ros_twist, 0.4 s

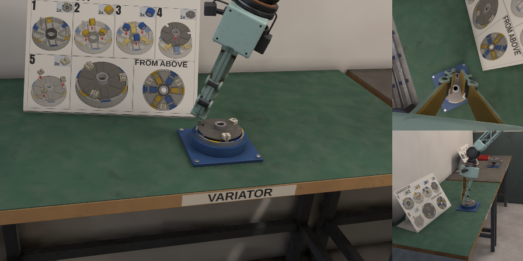R 880 321 93, 17 29 -94, 87 -49 0, 15. Camera -11 604 529, 84 -26 -47, -25 -96 7

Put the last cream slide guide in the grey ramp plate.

twist: {linear: {x: 0.000, y: 0.001, z: -0.005}, angular: {x: 0.00, y: 0.01, z: -0.02}}
gripper: {position: 0.007}
